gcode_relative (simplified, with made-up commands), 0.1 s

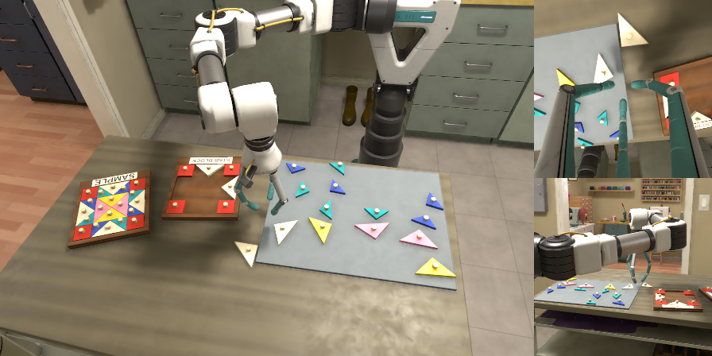R 618 -301 65, -1 -1 -100, -59 -81 1, 37, tips 0 -25 199, 21 12 199, -21 13 199. Base. Camera 1143 -126 758, -65 -21 -73, -23 97 -7

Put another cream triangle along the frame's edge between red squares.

G91 G1 X5.5 Y8.2 Z-4.9 A0.0 B0.0 C0.0 S37.6
